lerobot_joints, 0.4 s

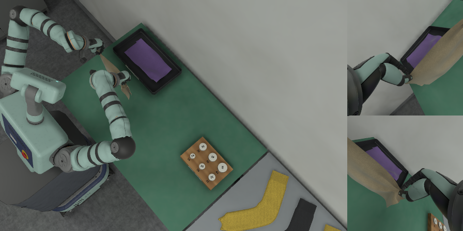R joints 154 69 -98 116 -115 94 -127, 529 -105 196, 0 0 -100, 100 -5 0, 0, tips 12 34 103, 14 45 104, 5 38 53. L joints 138 67 -78 114 120 -104 108, 539 92 196, 0 0 -100, -100 6 0, 0, tips 14 -33 103, 14 -44 104, 6 -38 53. Torso joints 74. Base. Camera 276 -702 1555, 22 23 -95, 75 -66 1
{"right_j1.pos": 154.1, "right_j2.pos": 68.6, "right_j3.pos": -97.5, "right_j4.pos": 116.3, "right_j5.pos": -114.8, "right_j6.pos": 93.9, "right_j7.pos": -126.7, "right_grip.pos": 0, "right_thumb_x.pos": 12.3, "right_thumb_y.pos": 33.6, "right_thumb_z.pos": 102.9, "right_index_x.pos": 13.9, "right_index_y.pos": 45.4, "right_index_z.pos": 103.6, "right_middle_x.pos": 5.3, "right_middle_y.pos": 38.1, "right_middle_z.pos": 52.6, "left_j1.pos": 137.8, "left_j2.pos": 66.7, "left_j3.pos": -77.8, "left_j4.pos": 113.7, "left_j5.pos": 120.4, "left_j6.pos": -104.2, "left_j7.pos": 108.0, "left_grip.pos": 0, "left_thumb_x.pos": 13.9, "left_thumb_y.pos": -32.5, "left_thumb_z.pos": 103.4, "left_index_x.pos": 14.0, "left_index_y.pos": -44.2, "left_index_z.pos": 104.1, "left_middle_x.pos": 5.5, "left_middle_y.pos": -37.7, "left_middle_z.pos": 52.7, "t1.pos": 74.0, "forward.pos": 0.0, "left.pos": 0.0, "turn_left.pos": 0.0}

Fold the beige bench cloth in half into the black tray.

{"right_j1.pos": 154.1, "right_j2.pos": 68.6, "right_j3.pos": -97.5, "right_j4.pos": 116.3, "right_j5.pos": -114.8, "right_j6.pos": 93.9, "right_j7.pos": -126.6, "right_grip.pos": 0, "right_thumb_x.pos": 14.1, "right_thumb_y.pos": 42.7, "right_thumb_z.pos": 99.5, "right_index_x.pos": 15.4, "right_index_y.pos": 35.6, "right_index_z.pos": 99.6, "right_middle_x.pos": 5.3, "right_middle_y.pos": 38.2, "right_middle_z.pos": 52.6, "left_j1.pos": 137.8, "left_j2.pos": 66.7, "left_j3.pos": -77.8, "left_j4.pos": 113.7, "left_j5.pos": 120.4, "left_j6.pos": -104.2, "left_j7.pos": 108.0, "left_grip.pos": 0, "left_thumb_x.pos": 14.1, "left_thumb_y.pos": -43.3, "left_thumb_z.pos": 99.2, "left_index_x.pos": 15.9, "left_index_y.pos": -32.8, "left_index_z.pos": 99.2, "left_middle_x.pos": 5.5, "left_middle_y.pos": -37.7, "left_middle_z.pos": 52.7, "t1.pos": 74.0, "forward.pos": 0.0, "left.pos": 0.0, "turn_left.pos": 0.0}
